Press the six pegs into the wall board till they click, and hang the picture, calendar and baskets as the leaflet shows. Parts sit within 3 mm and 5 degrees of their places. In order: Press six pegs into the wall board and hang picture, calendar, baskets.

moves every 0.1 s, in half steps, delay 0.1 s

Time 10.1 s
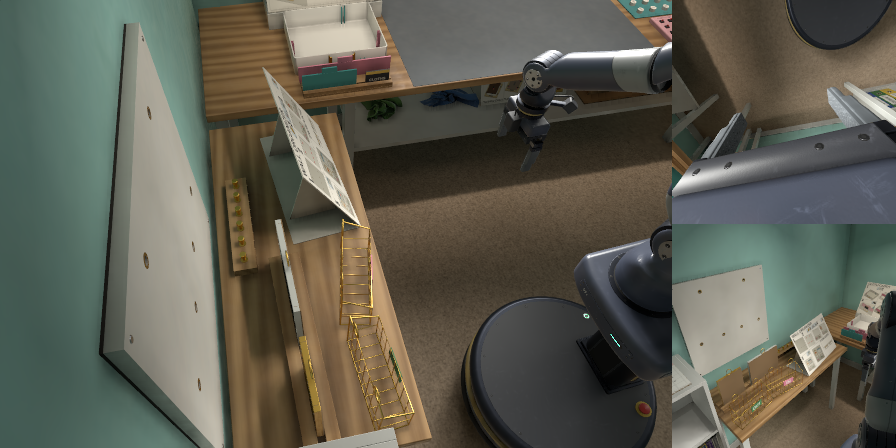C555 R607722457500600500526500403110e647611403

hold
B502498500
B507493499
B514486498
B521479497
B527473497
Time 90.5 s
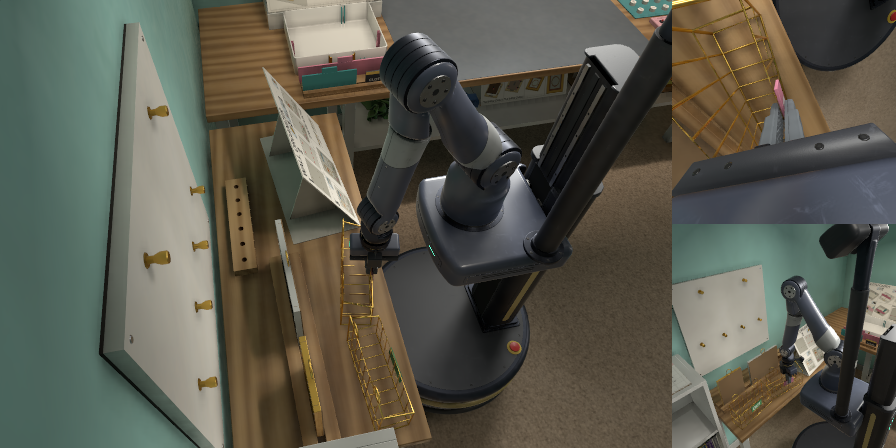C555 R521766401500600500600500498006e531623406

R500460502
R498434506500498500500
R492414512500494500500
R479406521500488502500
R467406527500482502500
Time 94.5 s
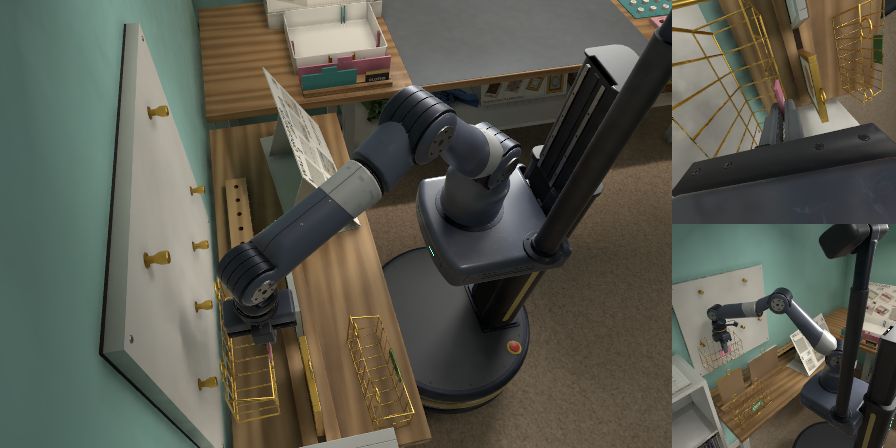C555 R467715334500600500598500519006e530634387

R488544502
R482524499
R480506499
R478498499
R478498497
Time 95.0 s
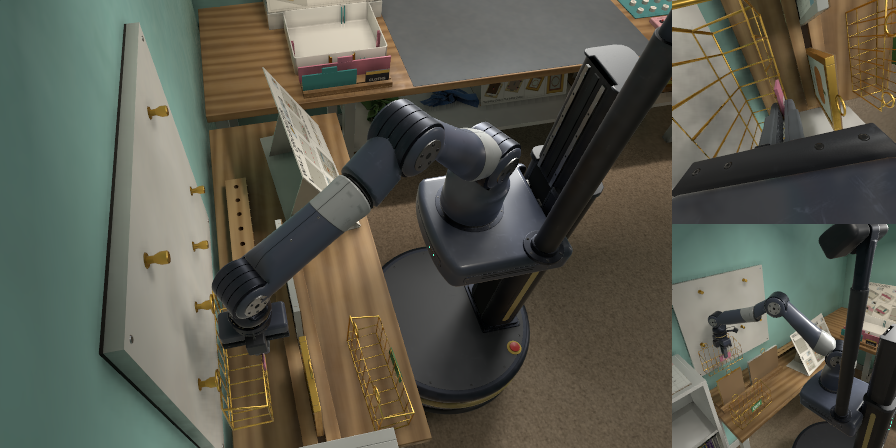C555 R462722333500600500598500520006e525639385

R478498495
R480500497
R488506500
R496510502
R500508502
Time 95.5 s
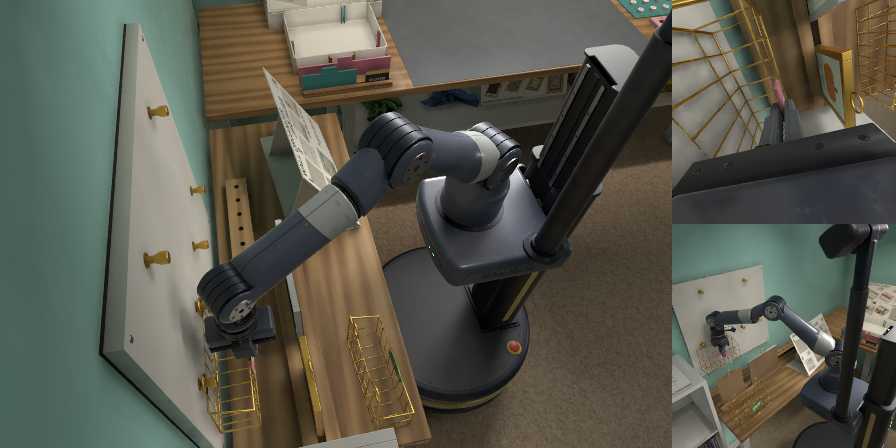C555 R458724332500600500598500520006e522643384

hold
hold
R502500502500500500518
hold
hold
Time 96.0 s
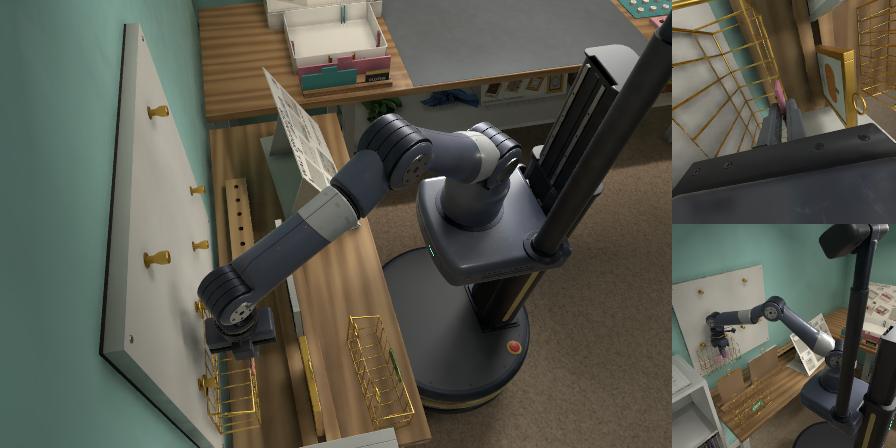C555 R458725332500600500598500519019e522644383

hold
hold
hold
R502484504
R504458504
R512432504
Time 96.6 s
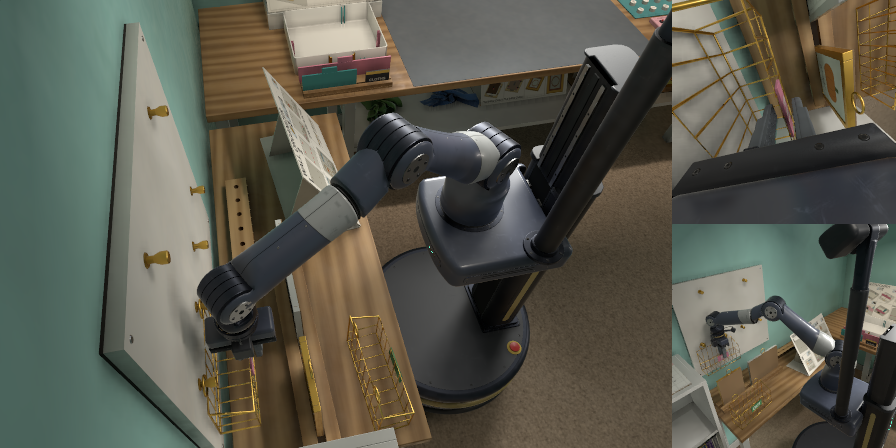C555 R458721332500600500598500519024e523642384

R524414507500498498500
R546414510500496498504
R572430513502494498500
R591448516502492498504
R599472518502494498500
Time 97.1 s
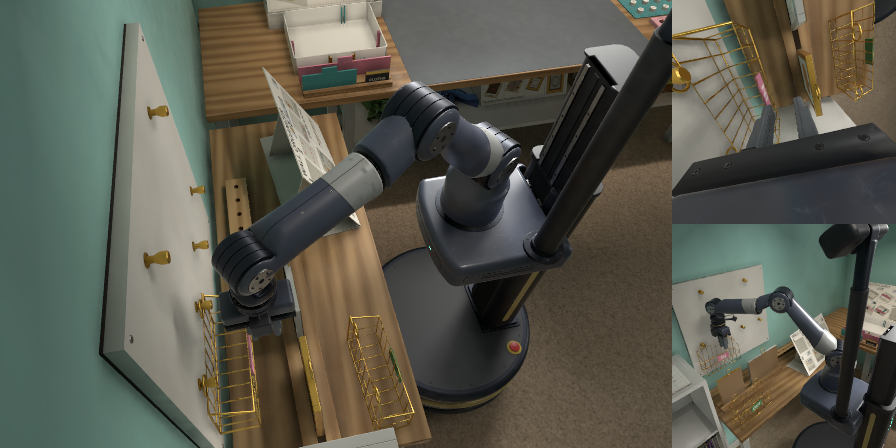C555 R473701335501600501597499524032e535628390

R605492520502496498500
R605510518500496500500
R601526518498496500505
R597538516500496500500
R592546514500498500500
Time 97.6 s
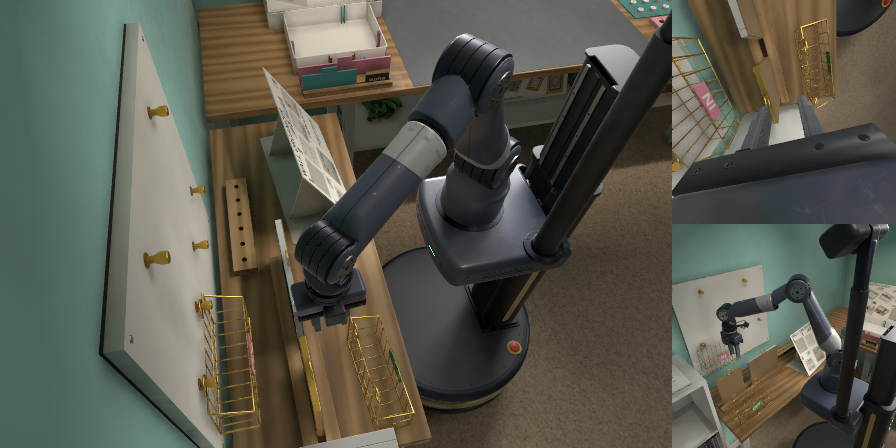C555 R500706339501600501596499527037e552616398

R588554512498498500500
R584564511498498502500
R576572511498498502500
R568578509
R560586508
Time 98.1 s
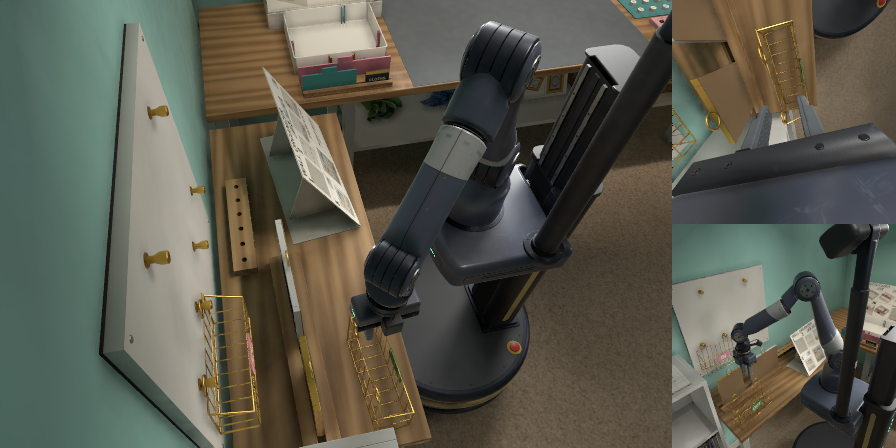C555 R522724341499600500596501529037e559614398

R550592508500502498500
R538592506500504498500
R524582505
R510564504
R504542502
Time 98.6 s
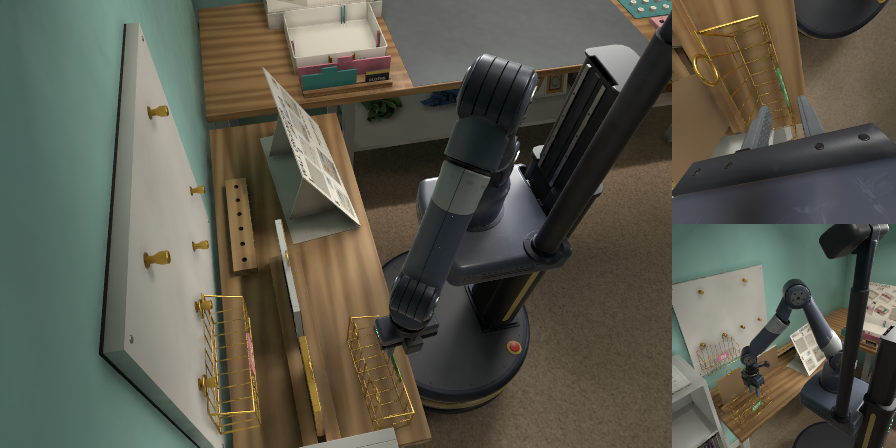C555 R531747342500600500596500527037e556620386

R502518502
hold
hold
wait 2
R498498500
hold
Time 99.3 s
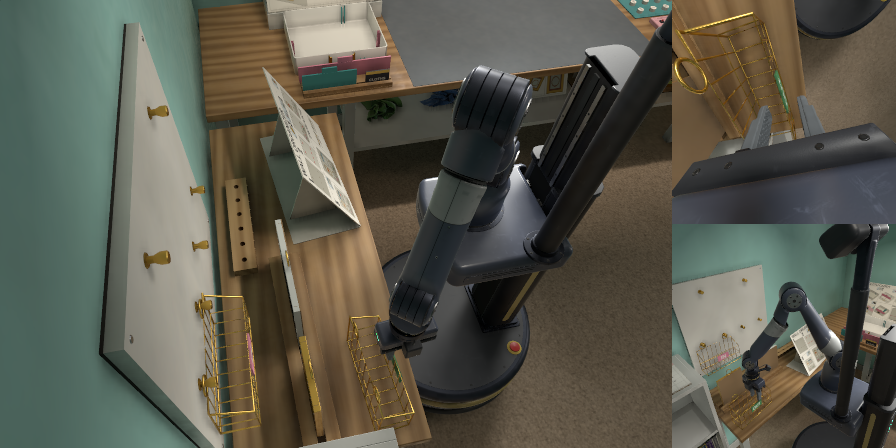C555 R531749342500600500596500527037e555621385

hold
hold
R500524502
R500548500
R498560500
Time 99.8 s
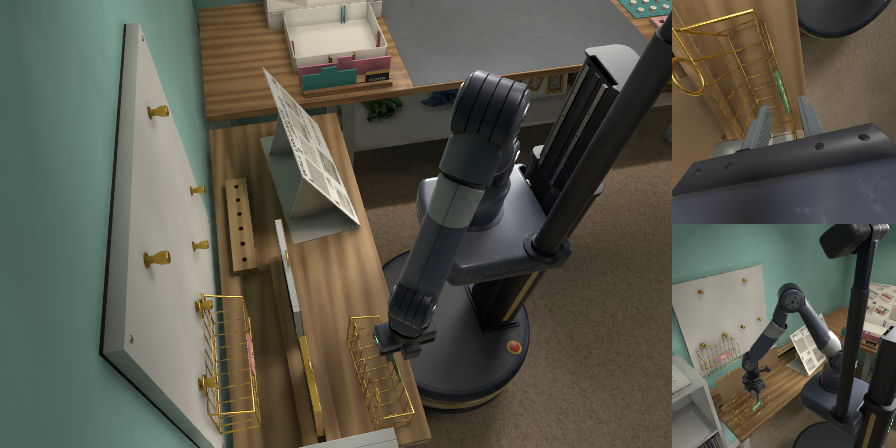C555 R531755342500600500596500527037e553624381

R498560500
R498552502
R498534502
R500516502
hold
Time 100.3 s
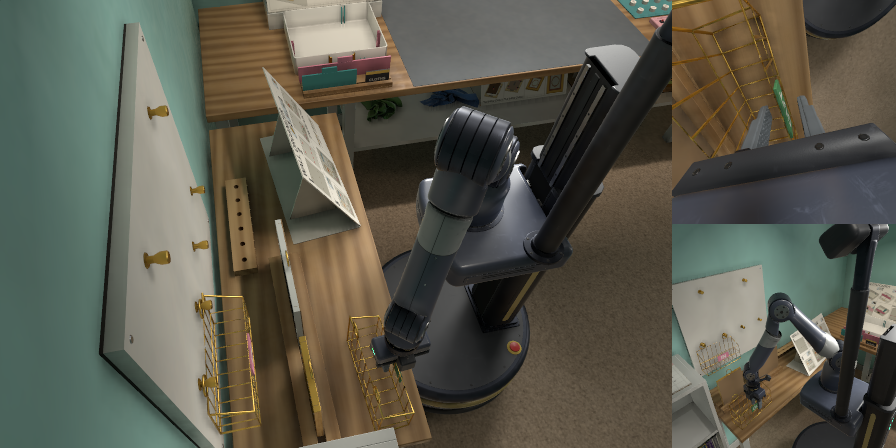C555 R530766342500600500596500527037e549631374

hold
R500498502500500500463
hold
hold
hold
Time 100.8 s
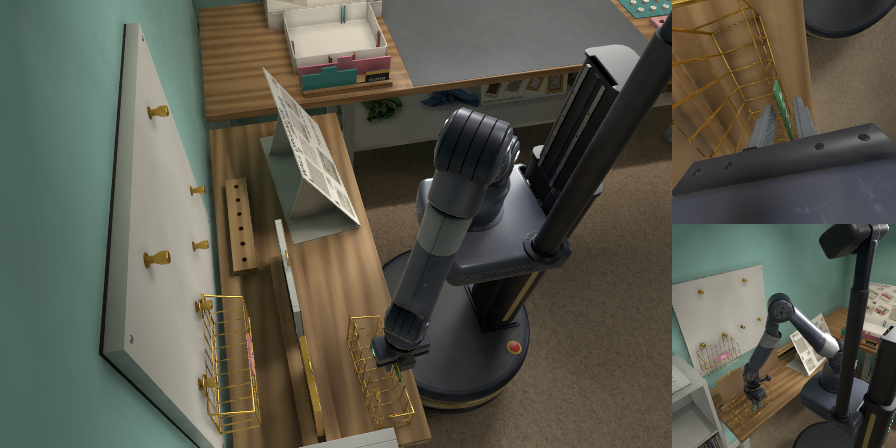C555 R530766342500600500596500527017e549631374

hold
hold
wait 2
R500496502
R500480502
R500458502
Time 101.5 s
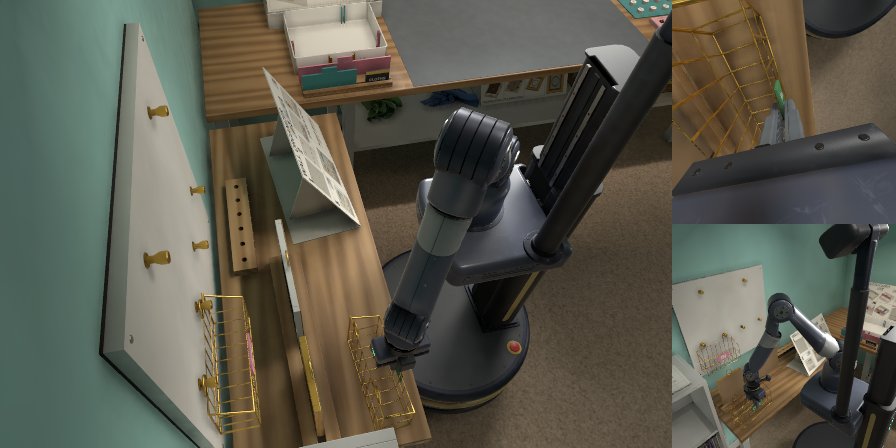C555 R530766342501600501596499527006e549631375

R498432506500502502500
R494412512
R485402521500502500500
R477402531500504500500
R470406541500506500500
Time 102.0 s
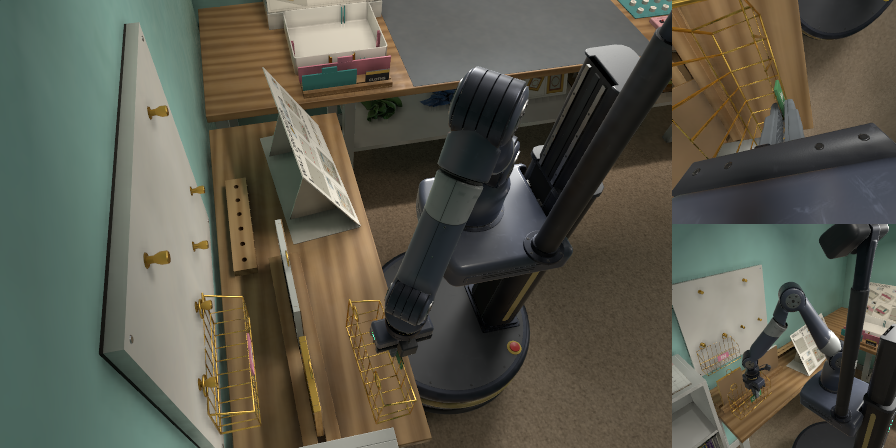C555 R528745345500600500597500526006e556618391

R466412545500506500500
R462416549500504500500
R458418552500504502500
R452422558500504502500
R448428560
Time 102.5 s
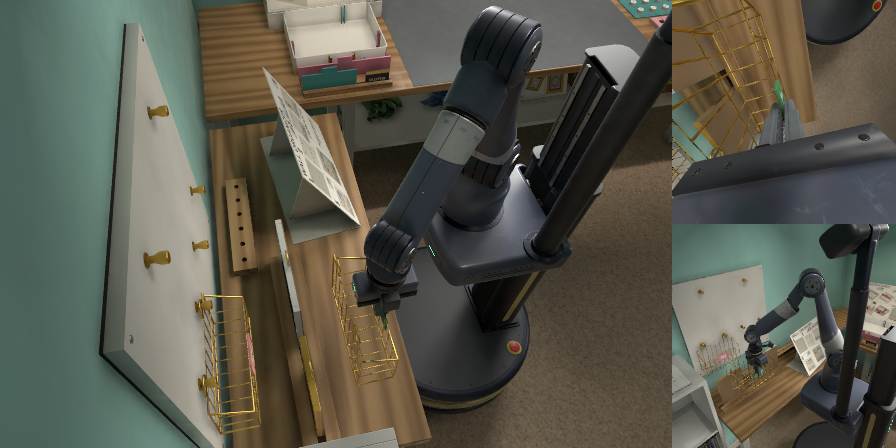C555 R518722358500600500598500521006e561609410

R445436564500502500500
R441442566
R435448569
R433456571
R427462569
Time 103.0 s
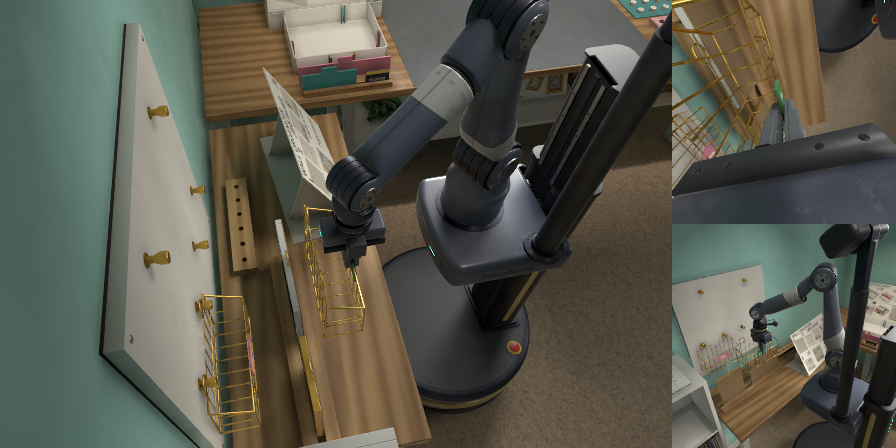C555 R502706375501600500598499520006e563607419

R421470565
R414478561
R410486554
R408494546
R406502542
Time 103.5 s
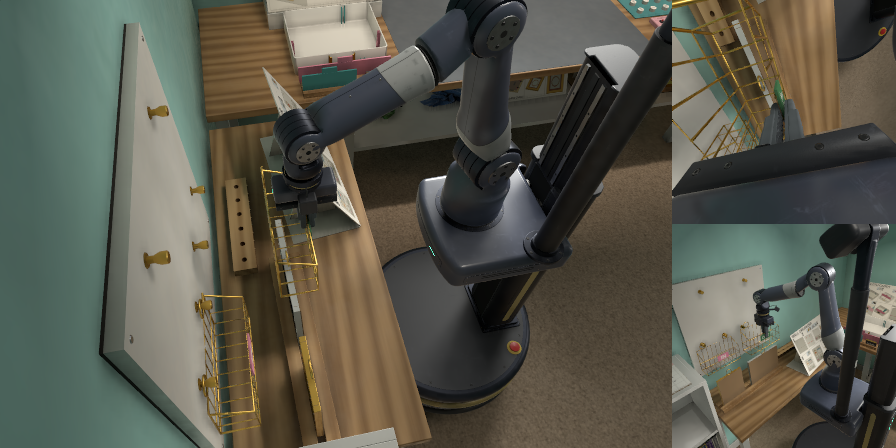C555 R479700392501600500598499520006e551610420

R404508538
R411512532
R427512523
R449508514
R476504505
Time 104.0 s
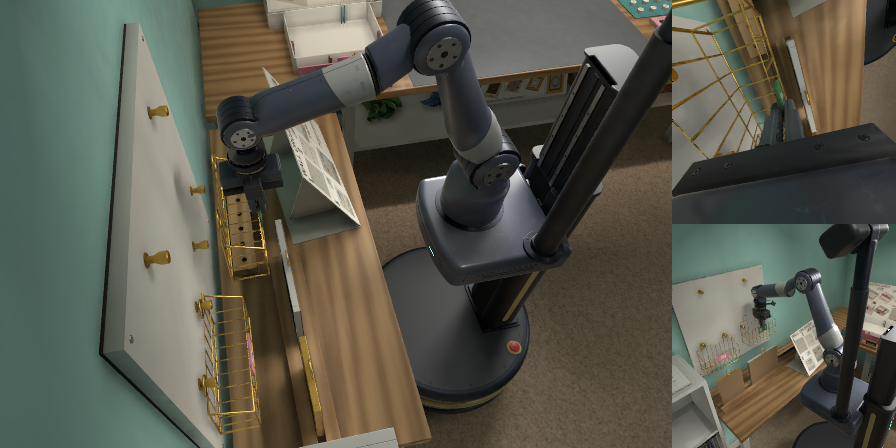C555 R457702400501600500598499520006e534618419

R494500502
hold
hold
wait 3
R504498500
hold
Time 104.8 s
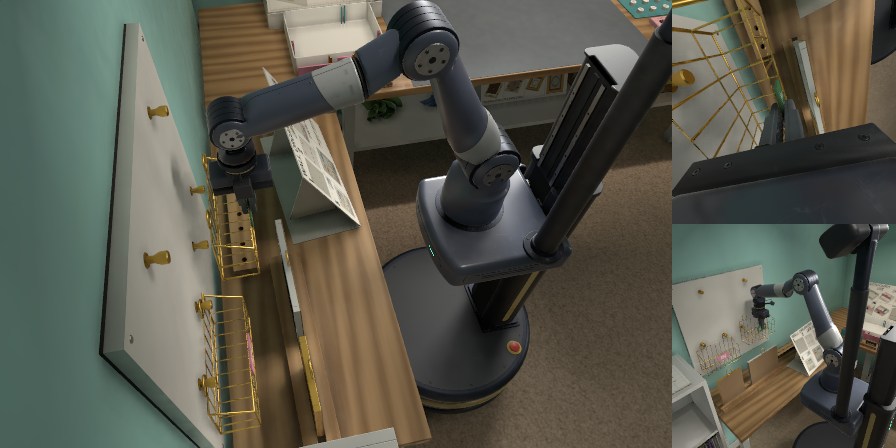C555 R455703400500600500598500520006e533618419

hold
hold
R500520502
R500546502
R500562502
R500564502
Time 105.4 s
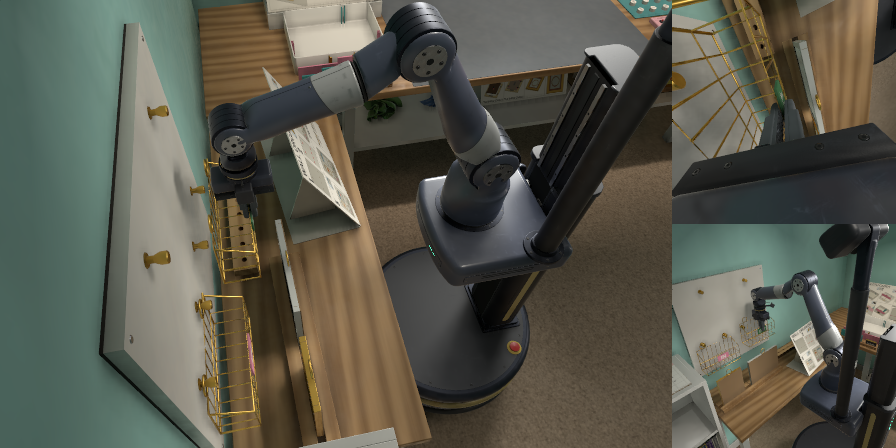C555 R455710400501600500598499520006e531620418

R496556502
R492542500
R486524499
R480508497
R476498497
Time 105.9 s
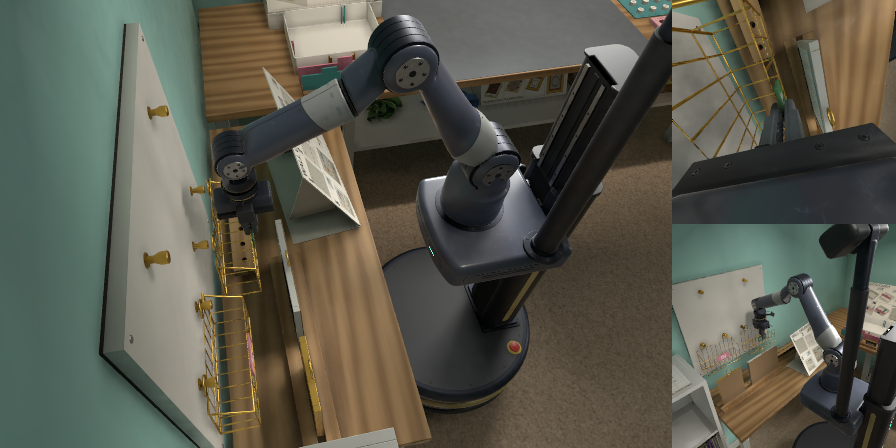C555 R452722400500600500598500520006e525625417

R478496495
R478500495
R480504497
R488508500
R498510500
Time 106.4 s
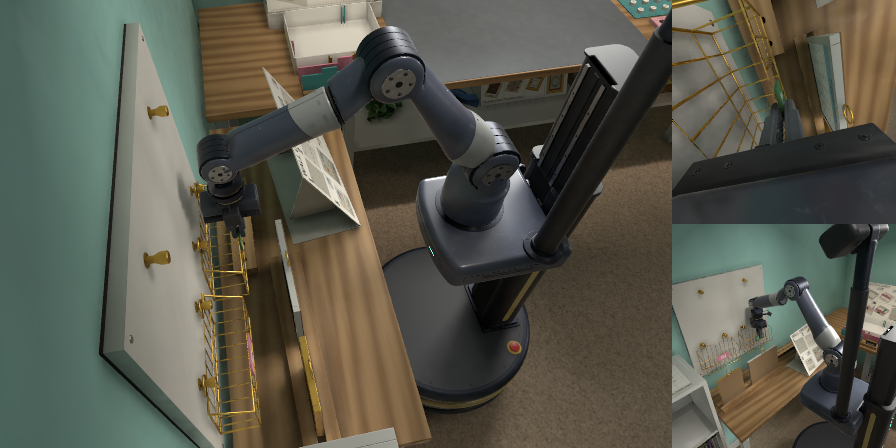C555 R446723399501600500598499520006e520629416

hold
R502500502
hold
hold
R502500502500500500518
hold
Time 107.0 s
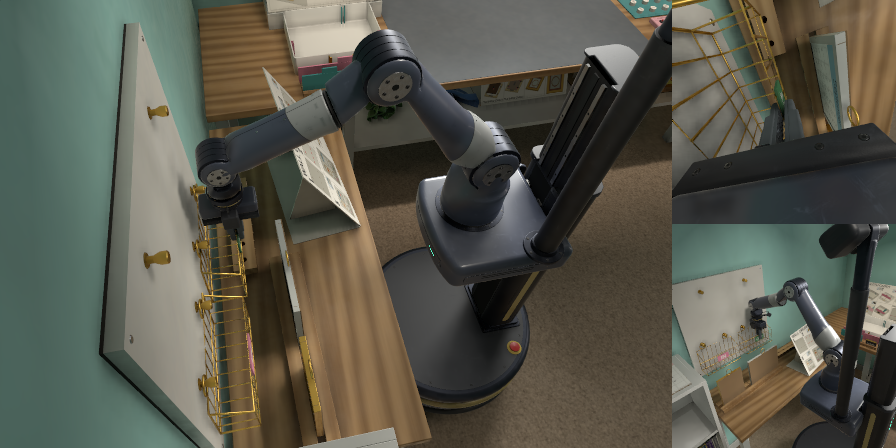C555 R445724399500600500598500519007e520629416

hold
hold
R502496500
R502480500
R504460502
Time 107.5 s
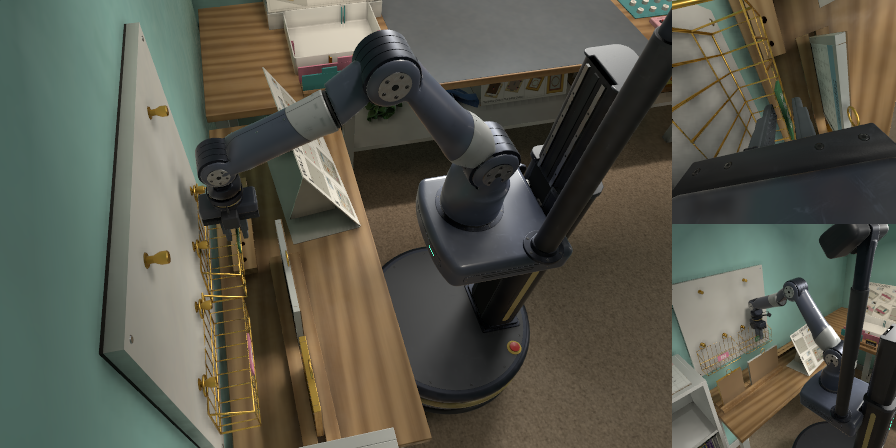C555 R445724399501600500598499519024e520628416

R512438504
R522426505
R548434510
R573454515
R587468520
